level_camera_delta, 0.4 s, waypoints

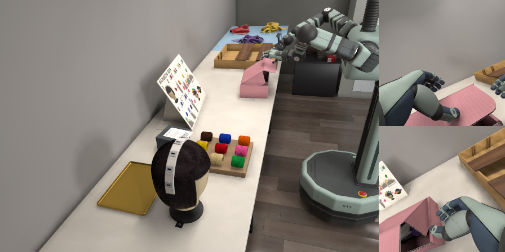R 449 639 1831, -46 34 -82, -68 47 57, 23, tips 12 21 105, 18 56 105, 3 57 105, -10 57 102. L 428 583 1686, -29 68 67, 83 53 -18, 58, tips 13 -4 104, 18 -74 105, 4 -75 105, -11 -75 102. Base. Camera 769, -4 51 86, 100 8 0

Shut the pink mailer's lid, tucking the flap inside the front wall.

R485502513526481517507t500496500i499504500m500504500r500504500 L500500500500500500501t500501500i500500500m500500500r500500500 B500500500
